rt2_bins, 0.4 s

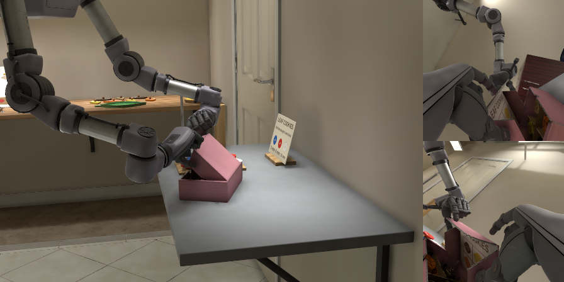R 466 -86 923, 50 71 -50, 18 48 86, 44, tips 15 5 124, 24 85 125, 5 44 74, -11 40 66, -27 38 59. L 464 78 914, 38 -78 -50, 49 63 -60, 40, tips 14 -8 125, 24 -83 126, 5 -43 73, -11 -40 65, -27 -38 58. Base. Camera 688 -1437 1247, -13 97 -21, 99 12 -3

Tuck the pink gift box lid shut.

0 128 133 118 93 148 117 145 129 129 128 128 128 128 128 128 128 128 128 128 128 128 128 123 129 119 131 118 121 153 128 128 128 128 127 128 128 128 128 128 128 128 128 128 128 128 128 128
